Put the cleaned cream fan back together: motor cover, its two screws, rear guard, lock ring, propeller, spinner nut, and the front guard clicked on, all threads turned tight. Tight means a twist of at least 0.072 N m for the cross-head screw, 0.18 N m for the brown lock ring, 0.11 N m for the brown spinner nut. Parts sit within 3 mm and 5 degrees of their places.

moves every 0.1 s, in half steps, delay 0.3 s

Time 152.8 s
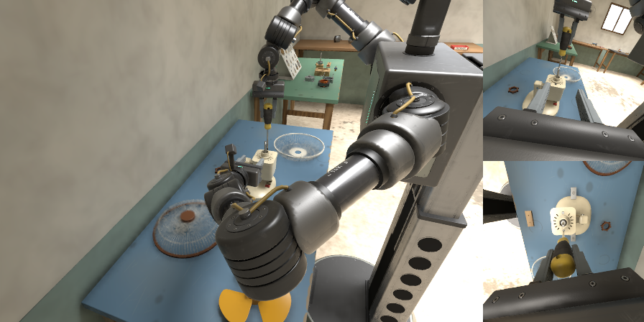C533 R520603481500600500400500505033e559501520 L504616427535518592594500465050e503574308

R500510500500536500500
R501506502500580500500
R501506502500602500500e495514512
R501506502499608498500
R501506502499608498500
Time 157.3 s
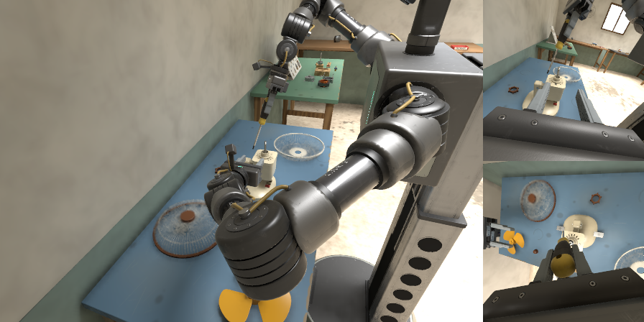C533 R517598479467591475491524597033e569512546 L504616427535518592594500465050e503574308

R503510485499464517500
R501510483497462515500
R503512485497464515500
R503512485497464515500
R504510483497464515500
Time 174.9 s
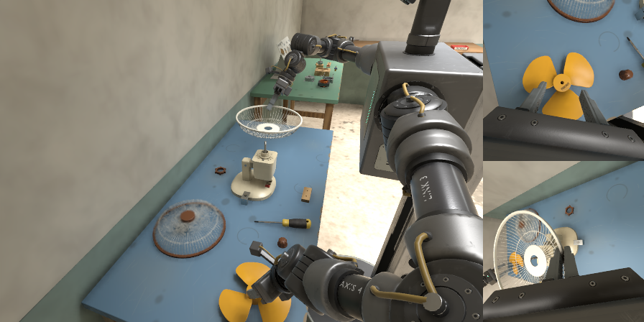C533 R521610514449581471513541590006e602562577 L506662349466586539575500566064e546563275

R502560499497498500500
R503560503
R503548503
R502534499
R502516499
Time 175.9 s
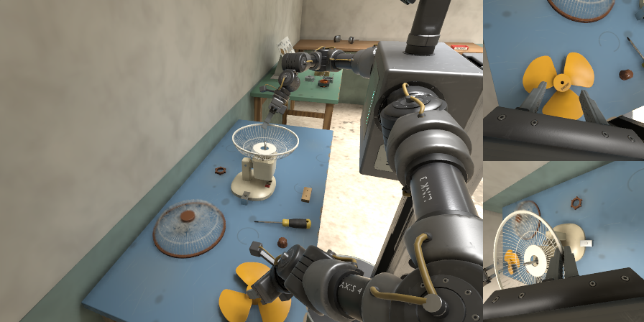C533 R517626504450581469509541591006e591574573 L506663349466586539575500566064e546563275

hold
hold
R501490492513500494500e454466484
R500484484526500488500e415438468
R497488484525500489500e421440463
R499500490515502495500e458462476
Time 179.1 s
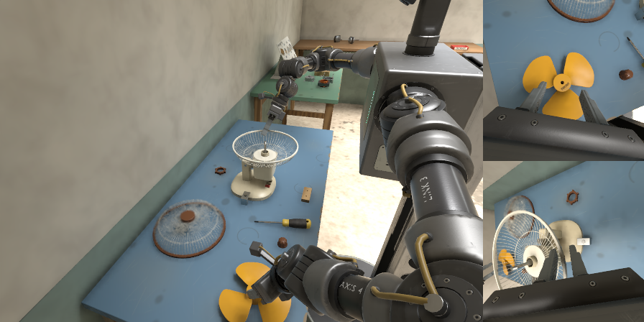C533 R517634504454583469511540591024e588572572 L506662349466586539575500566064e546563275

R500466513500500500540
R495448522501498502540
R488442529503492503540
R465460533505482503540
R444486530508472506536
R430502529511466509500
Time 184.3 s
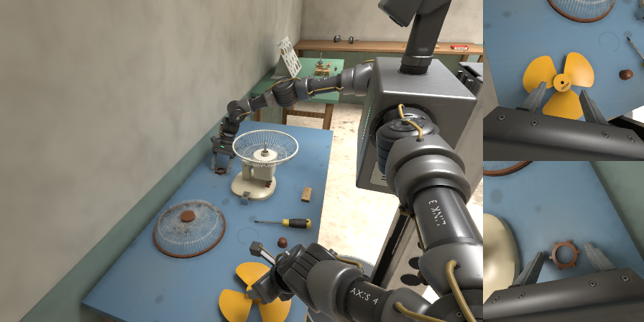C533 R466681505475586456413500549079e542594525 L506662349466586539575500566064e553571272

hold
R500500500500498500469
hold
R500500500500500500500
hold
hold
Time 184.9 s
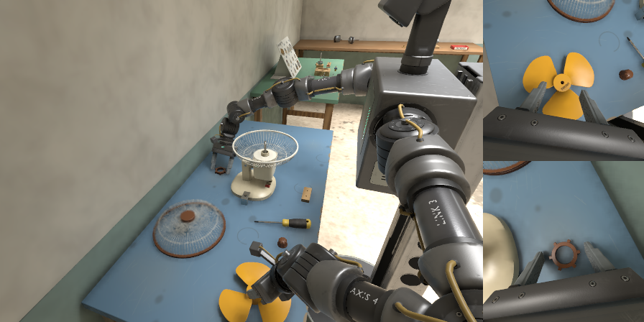C533 R466681505476586456412500548070e542594525 L506662349466586539575500566064e553571272

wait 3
R500496500
R500490500e500492497 L501502502e494494502
R498480501e499482496 Le487486503
R500472500e499472496 Le481478506
R500468500e500468500 Le480476507
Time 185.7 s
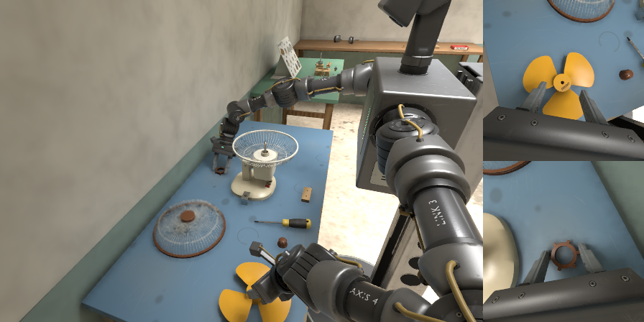C533 R466681505475586456413500548057e542594525 L506663349466586539575500566064e553571272

R502468499e500468500 L500498500e480476507
R501472502e500472500 Le481480506
R501478502e500478500 Le485484505
Re500488500
hold
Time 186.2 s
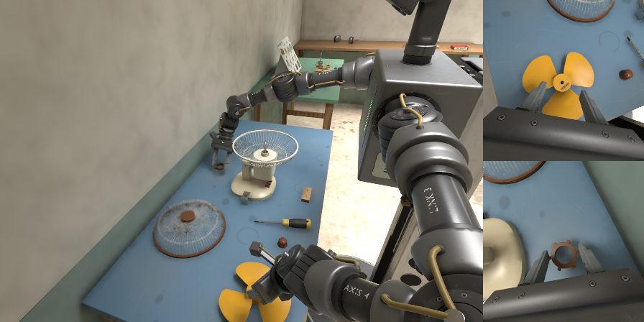C533 R466674505475586456413500548057e542588524 L506663349466586539575500566064e549566274

hold
hold
hold
R497476497500502500500
R498448494500506500500
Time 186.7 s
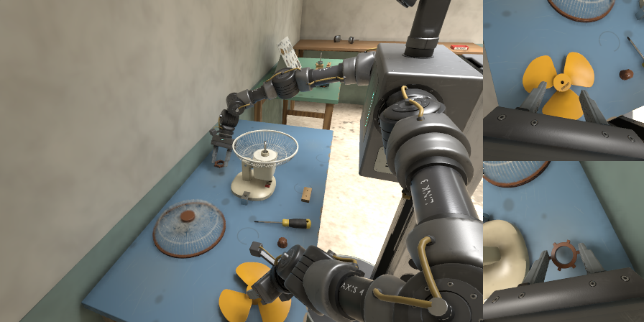C533 R466672505475586456413500548057e542585524 L506663349466586539575500566064e547564274

R498414491500510500500
R498394489500512500500
R502382487500516500500
R511386485499518498500
R520388483499520498500
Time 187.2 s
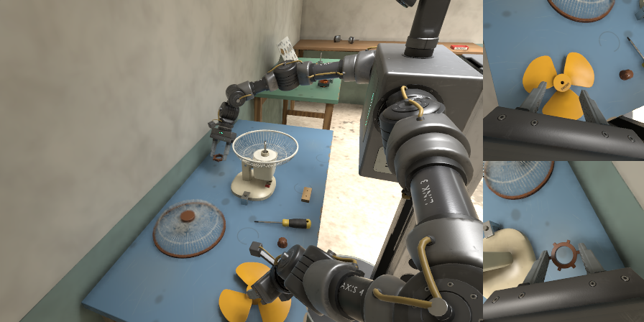C533 R465659503473586458415499553057e544578531 L506663349466586539575500566064e547564274

R530392482500520500500
R543400479500522500500
R554412474499524498500
R566434467499526498500
R575454459500526500500
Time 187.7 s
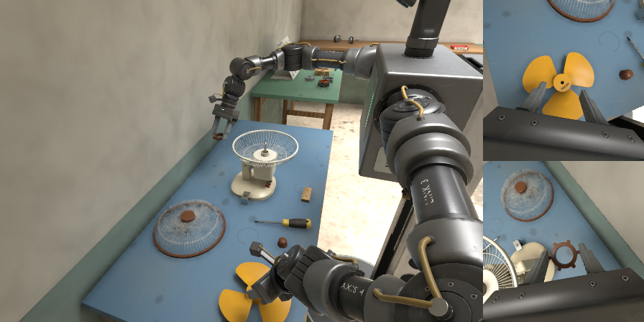C533 R470630499466586463426499567057e550563544 L506663349466586539575500566064e547564274

R587476451500526500500
R593490446499526498500
R600500441499526498500
R601502440499526498500
R601504440499526498500e473450465
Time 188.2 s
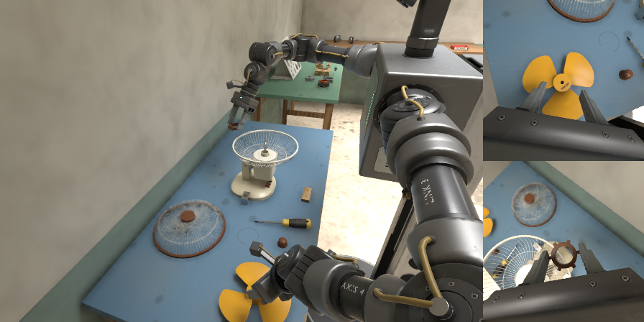C533 R489617489457586472444499583057e559556553 L506663349466586539575500566064e547564274

R595508445500526497500e463418448
R565528462500518497500e464452449
R531550481e475508471
R510566497500502497500
R503566503 L498498504
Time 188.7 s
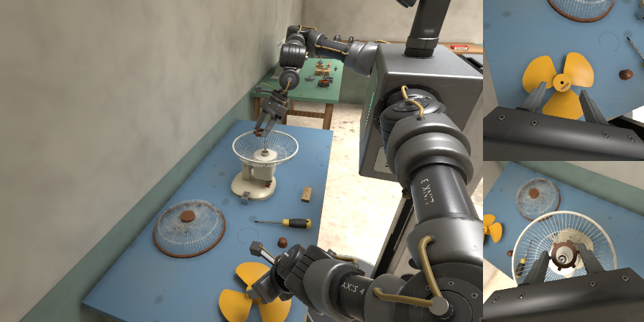C533 R513617475452586482464499593057e554547548 L506663349466586539575500566064e547564274

R500554503
R500538500
R500522497
hold
hold
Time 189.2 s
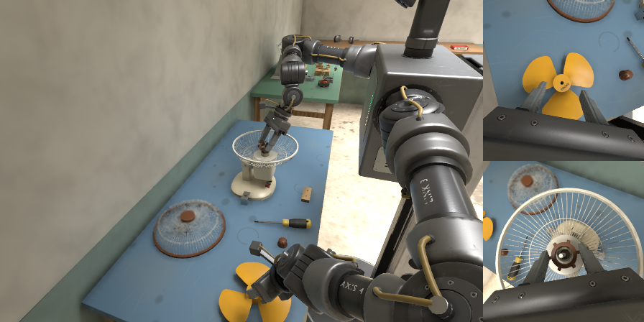C533 R515632474453586483466500594057e550555544 L506662349466586539575500566064e547564274

hold
hold
hold
hold
R500504500504500489500
R499508498507500481500
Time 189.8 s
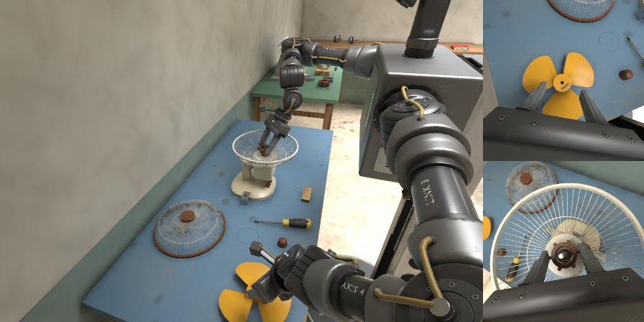C533 R515634474453586483466500594057e550558544 L506663349466586539575500566064e547564274

R497508497507500481500
R499508498507500486500
R504506502
R507504505
R505502503497500505500
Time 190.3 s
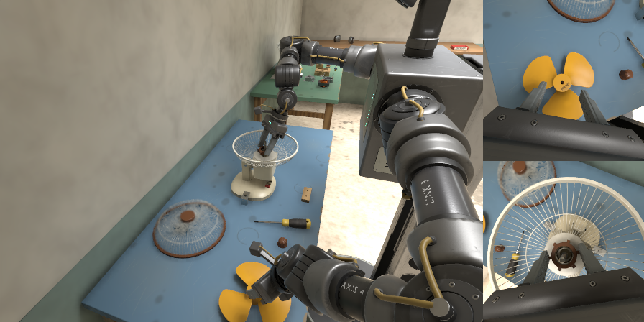C533 R515635473462592487466500594057e548556541 L506663349466586539575500566064e547564274

R504502502495500510500
R504504502493500516500
R504504502493500519500
R503506500
R500508500
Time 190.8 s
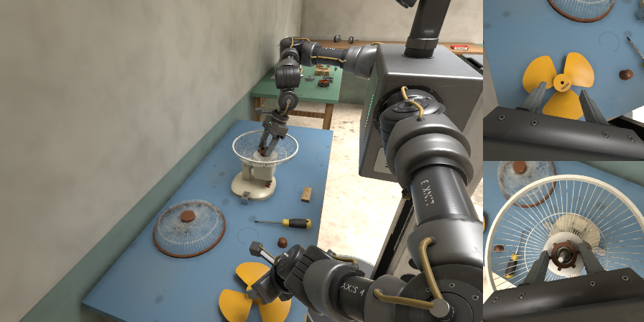C533 R515636473459590486466500594057e548557541 L505663349466586539575500566064e547564274

R500508500
R500504500500500500500
hold
hold
R501504502500500500510
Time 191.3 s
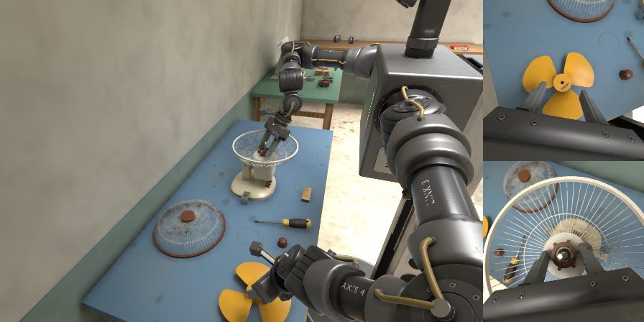C533 R515637473452586483466500594057e550561544 L506662349466586539575500566064e547564274

hold
hold
hold
hold
hold
R500500500502500493500
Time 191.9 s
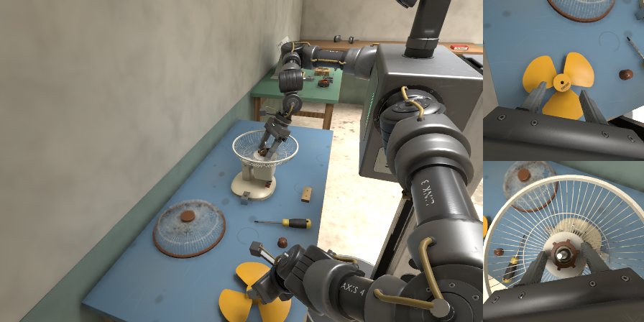C533 R516638473453586483466500594067e551562544 L506663349466586539575500566064e547564274

R503502500507500481500
R501502502511500470500
R503500500513500465500e472454455
R503500500514500464500e472442453
R504500502513500465500
R504500502513500465500e475464450
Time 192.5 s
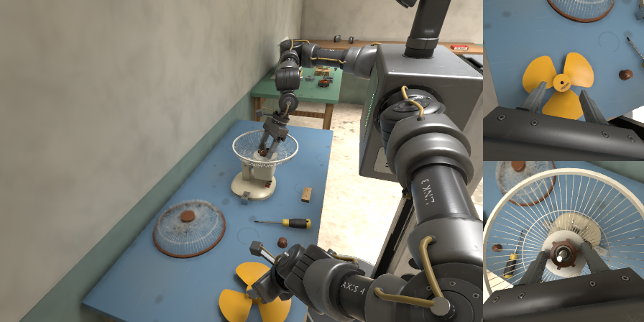C533 R516638474463592487466500594067e548558541 L506662349466586539575500566064e547564274

R505500503513500465500e476460444
R504498502512476474500
R503498500507434486500e492470472
R501498502503402497500
R501500502500390500500
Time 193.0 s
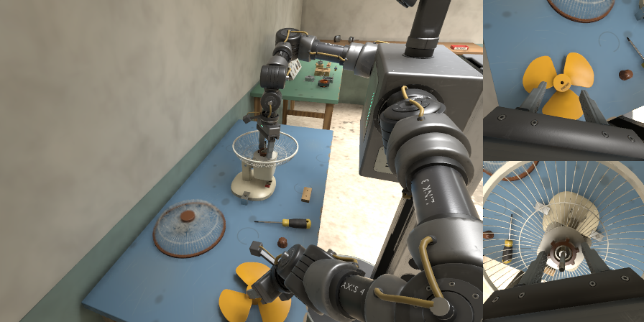C533 R517638474494600498466500594067e541547528 L506662349466586539575500566064e547564274

R501500502500390500500
R500500500500392500500
R499500498500388500500
R500500500500390500500
R501500502500412500500
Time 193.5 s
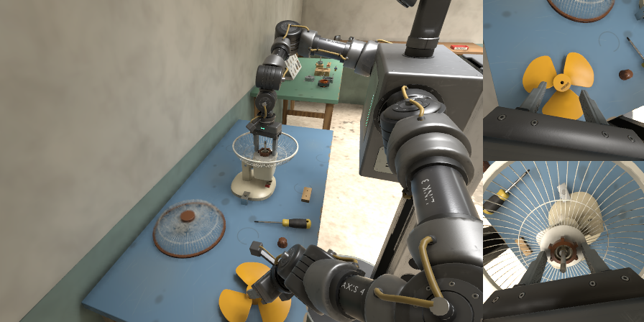C533 R517638474500600500410500543067e540541524 L506662349466586539575500566064e547564274

R501500502498456501500
hold
R500498500500500500500
R500500500500500500468
hold
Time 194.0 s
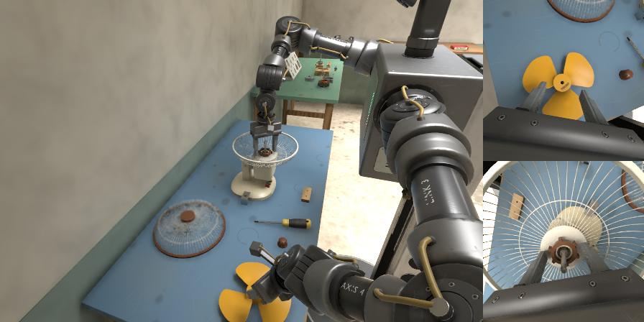C533 R517638474500600500406500465067e540538522 L506663349466586539575500566064e547564274

R500500500
hold
hold
hold
R501500502500524500500
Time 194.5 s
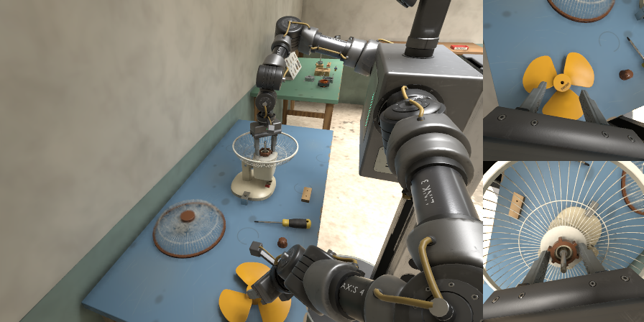C533 R517638474500600499406499465051e540538522 L506663349466586539575500566064e547564274

R501500502500566500500
R501500502502598499500
R501500502500608500500
R501500502500610500500
R501500502499610498500
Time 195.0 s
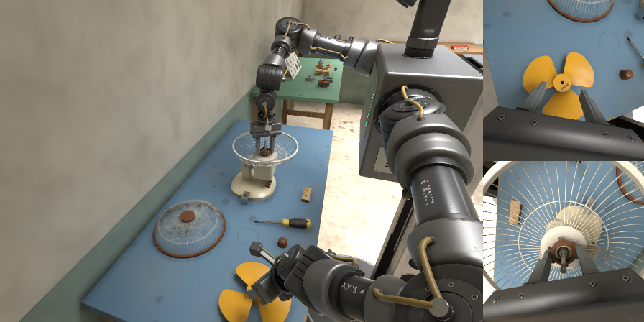C533 R517638474499600499401499485046e540539523 L506663349466586539575500566064e547564274

R501500502499610498500
R501500502499610498500e501496502
R501500502499610498500
R501500502499610498500e500502500
R501500502499610498500
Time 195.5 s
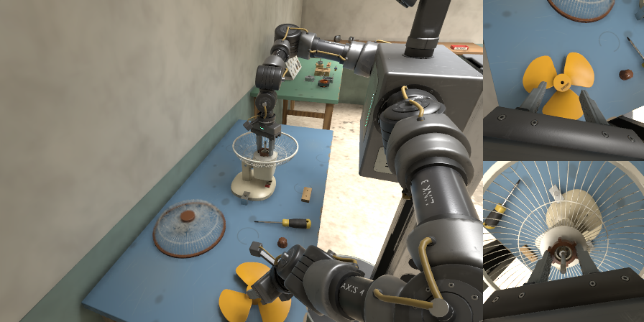C533 R517638474499600500432499573046e540545525 L506663349466586539575500566064e547564274

R501500502497610500500e502492499
R501500502497608500500
R501500502497608500500
R501500502497608500500e502502506
R501500502498610501500e502490499
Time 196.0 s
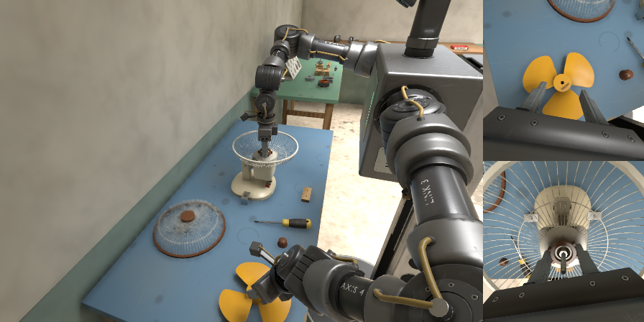C533 R517638474500600500524500597046e540544524 L505663349466586539575500566064e547564274

R501500502498610501500
R501500502498610501500
R501500502498610501500e501498502
R501500502498610501500e502490499
R501500502498610501500
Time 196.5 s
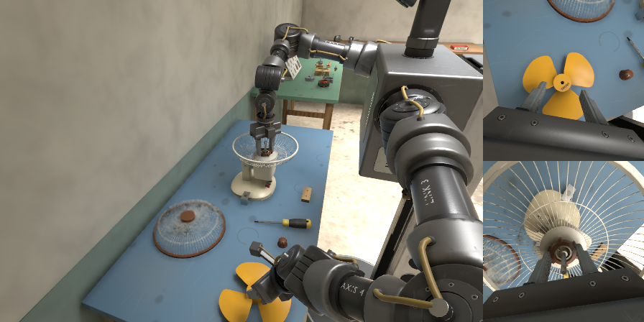C533 R517638474500600500594500535046e540544524 L506663349466586539575500566064e547564274

R501500502500610500500e501508504
R501500502500610500500e500490497
R501500502500610500500
R501500502500610500500e501502504
R501500502500610500500
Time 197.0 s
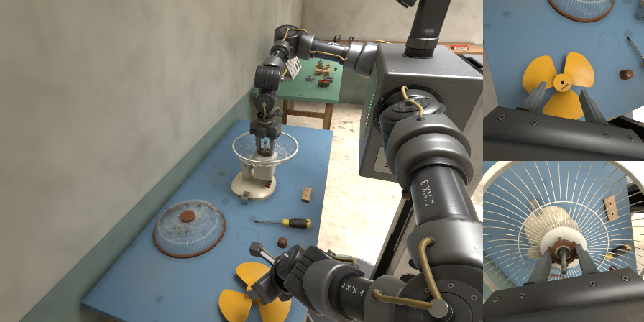C533 R517639474500600500581500442046e540545525 L505663349466586539575500566064e547564274

R501500502500588500500
R501500502500546500500
hold
hold
R501500502500500500520
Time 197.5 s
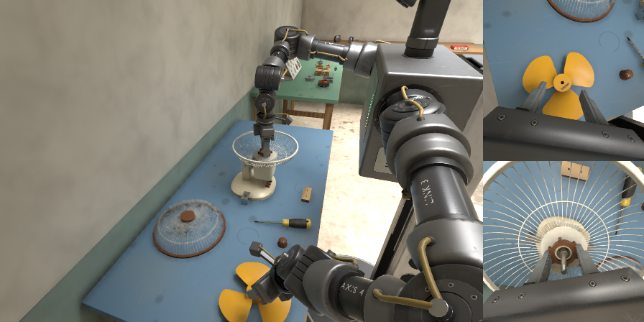C533 R517639474500600499502499400046e540546526 L505663349466586539575500566064e547564274

hold
hold
hold
R500498500500492500500
R500498500500454500500
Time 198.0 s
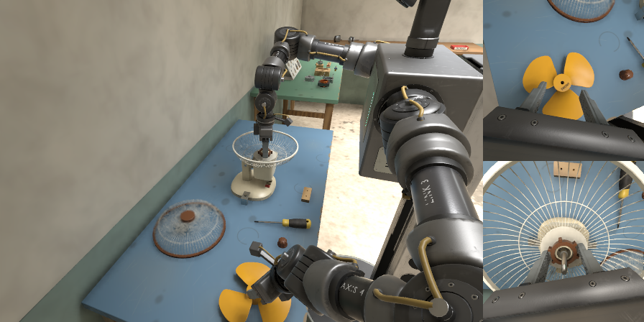C533 R517639474500600500496500400062e540547526 L506663349466586539575500566064e547564274

R500500500501414502500
R500500500501392502500e499480490
R500500500500388500500
R500500500500388500500
R500500500500388500500e501480492
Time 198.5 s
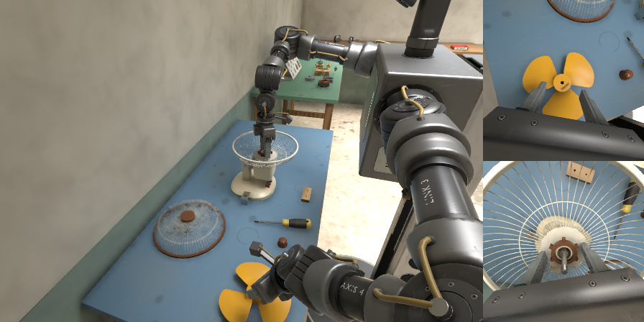C533 R517639474500600500527500404066e540546525 L506663349466586539575500566064e547564274

R500500500500388500500
R500498500500388500500
R500498500500388500500e501478489
R503500500501386502500
R501500502501388502500
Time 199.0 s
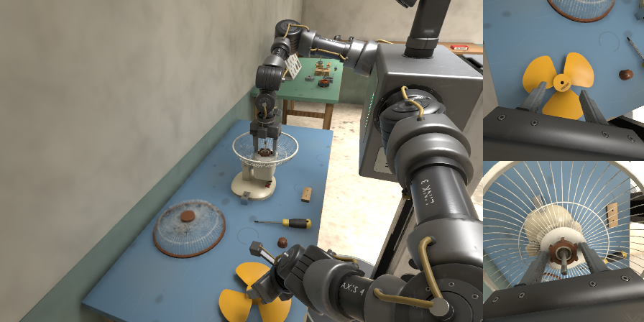C533 R517639474500600500596500471066e540541523 L506663349466586539575500566064e547564274

R500500500500388500500
R500500500500388500500e501478489
R500500500500386500500
R500500500500386500500
R500500500500386500500
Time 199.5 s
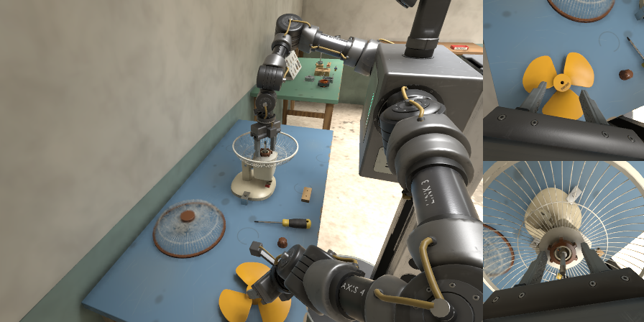C533 R517639474500600500576500565066e540536521 L506663349466586539575500566064e547564274

R500498500500388500500e503476485
R501500502500388500500
R500500500500388500500
R500500500500388500500
R500500500498388501500e502496499
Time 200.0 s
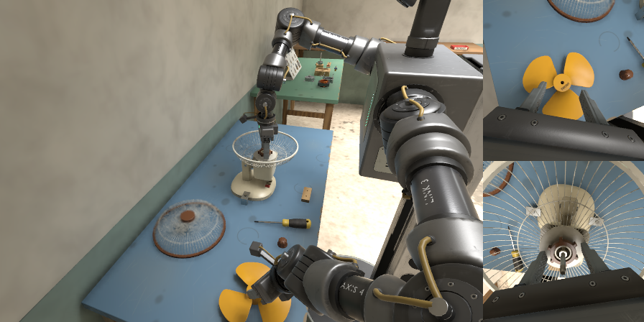C533 R517639474500600500485500599066e540531517 L506663349466586539575500566064e547564274

R500498500498388501500
R501500502500386500500
R501500502500388500500e500502503
R500500500500386500500
R500500500500396500500
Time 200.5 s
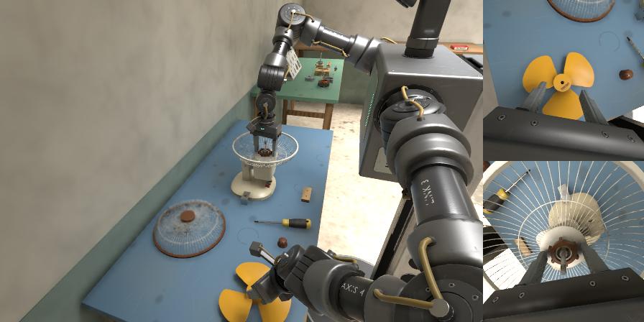C533 R517639474500600499409500541066e541528515 L506663349466586539575500566064e547564274

R498500501501432502500
R502500499
R503500500500496500500
R501500502500500500469
hold
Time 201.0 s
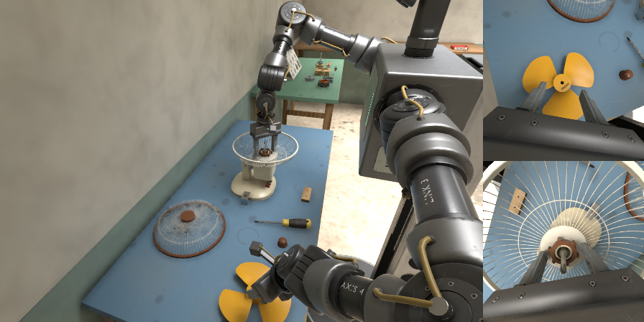C533 R517639474500600500411500455066e541527514 L506663349466586539575500566064e547564274

hold
hold
hold
hold
R501498502500508500500
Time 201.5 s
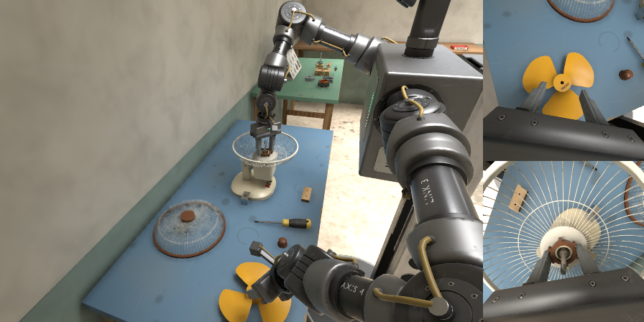C533 R517639474499600500412499453047e541527514 L506663349466586539575500566064e547564274

R501500502502544499500
R501500502499584498500
R501500502499606498500
R501500502499610498500
R501500502499610498500
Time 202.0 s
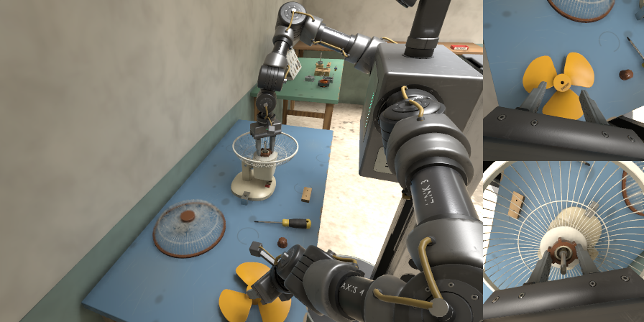C533 R517639474499600500404499472046e541527514 L506663349466586539575500566064e547564274

R501500502499610498500
R501500502499612498500e499516511
R501500502499610498500
R501500502497610500500
R501500502497610500500
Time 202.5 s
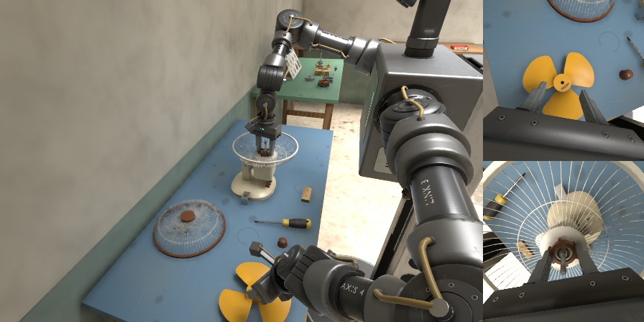C533 R517639474499600500423499564046e540533518 L505663349466586539575500566064e547564274

R501500502497610500500e500516513
R501500502497612500500
R501500502497610500500
R501500502497610500500
R501500502497612500500
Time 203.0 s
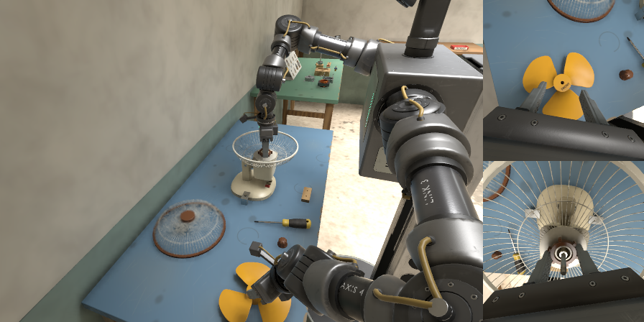C533 R517639474500600501511499599046e540537521 L505663349466586539575500566064e547564274

R501500502498610501500e502516511
R501500502498610501500
R501500502498610501500
R501500502498610501500
R501500502498610501500e501506504
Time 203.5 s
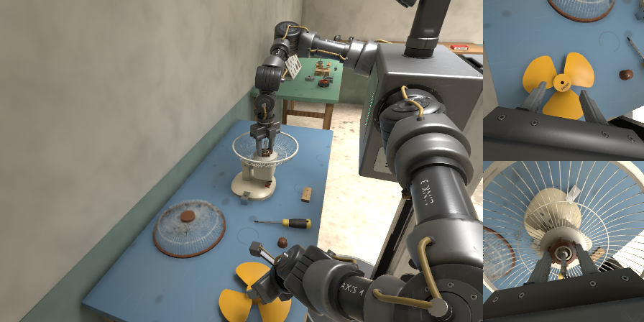C533 R517639474501600500589499546046e540542523 L505663349466586539575500566064e547564274

R501500502500610503500e502486499
R501500502501610502500
R501500502501610502500
R501500502500610500500e500508503
R501500502500610500500e500490497
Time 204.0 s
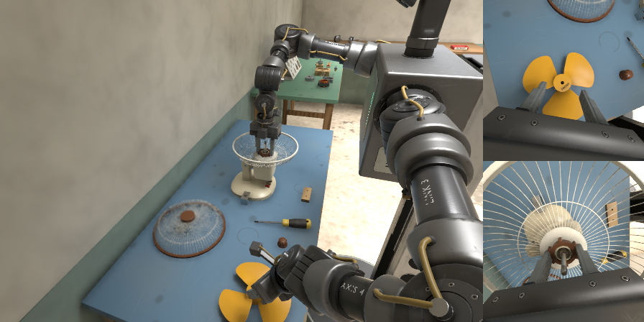C533 R517639474500600500587500451046e540544525 L505663349466586539575500566064e547564274

R501500502501602502500
R501500502500566500500
R501498502500526500500
hold
hold
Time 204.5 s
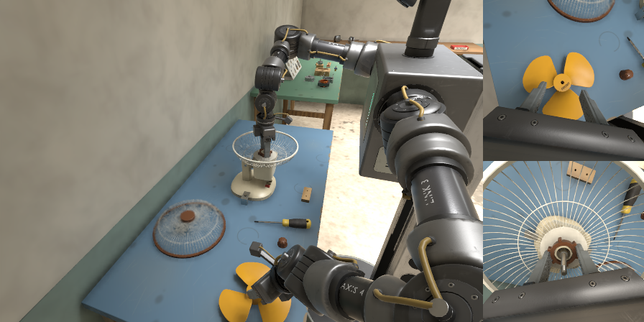C533 R517639474500600499512499401046e540545525 L506663349466586539575500566064e547564274

R501498502500500500520
hold
hold
hold
R499500498500492500500
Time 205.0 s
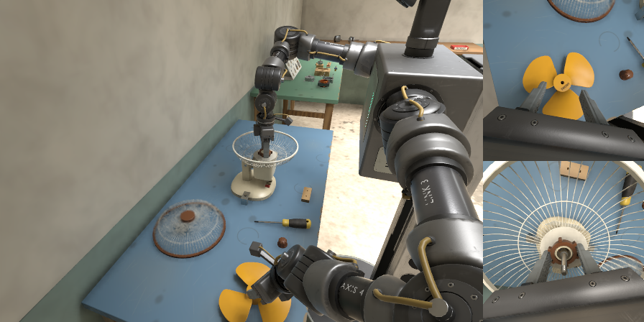C533 R517639474500600499506499400057e540546526 L505663349466586539575500566064e547564274

R499500498501454502500e499486493
R500500500501414502500
R501500502502392499500
R503500500502388499500e499480490
R500500500500388500500
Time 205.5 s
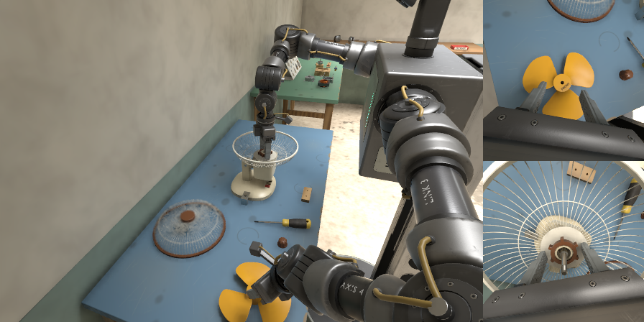C533 R517639474499600500527500404066e540545525 L505663349466586539575500566064e547564274

R500500500500388500500
R500500500500386500500e501478489
R500498500500388500500
R500500500500386500500
R500500500500386500500e501480489
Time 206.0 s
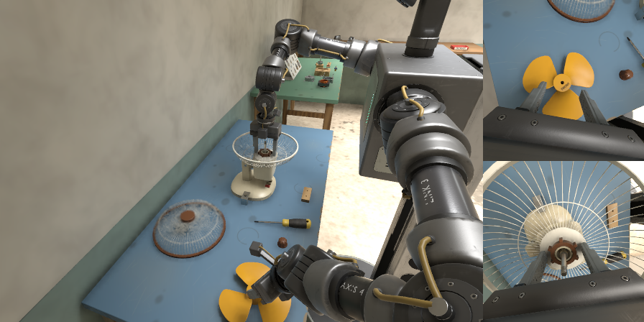C533 R517639474500600500596500471066e540540523 L506663349466586539575500566064e547564274

R501500502500386500500
R500500500498388501500
R500500500498388501500e502480490
R501500502500388500500
R500498500501388502500
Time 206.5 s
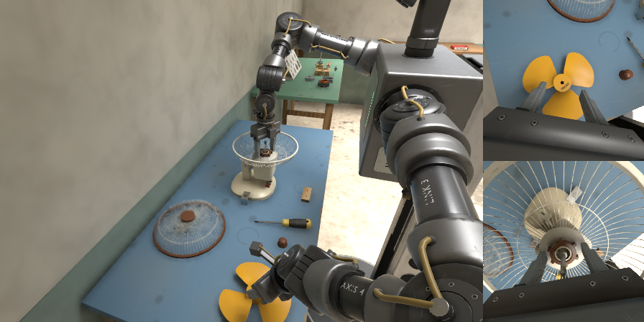C533 R517639474500600500575500566066e540535520 L506663349466586539575500566064e547564274

R500500500500390500500
R500500500500388500500e501480483
R500498500500388500500
R500498500500386500500e500494494
R500500500500388500500
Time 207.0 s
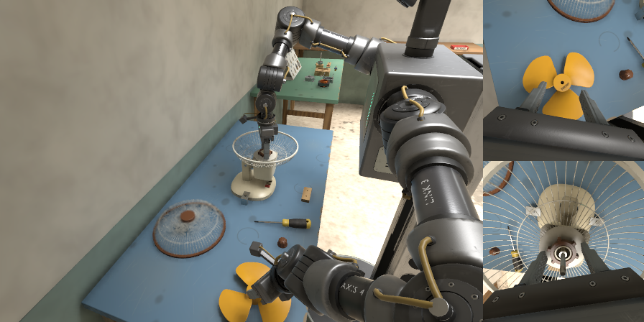C533 R517639474500600500485500599066e540531517 L506663349466586539575500566064e547564274

R501500502498388501500
R501500502498388501500e501502504
R500500500500388500500
R500500500500386500500e499502498
R498500501501386502500e500504503
